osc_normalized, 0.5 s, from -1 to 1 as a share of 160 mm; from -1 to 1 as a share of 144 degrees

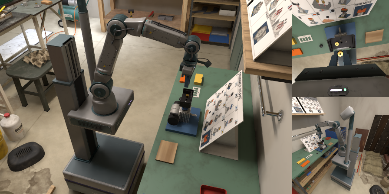R 530 47 260, 0 1 -100, -7 -100 -1, 16. Base. Camera 621 -967 987, -23 74 -63, 96 30 0

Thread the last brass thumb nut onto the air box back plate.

[-0.034, -0.099, -0.017, -0.002, -0.001, 0.062, 0.80, 0.000, 0.000, 0.000]
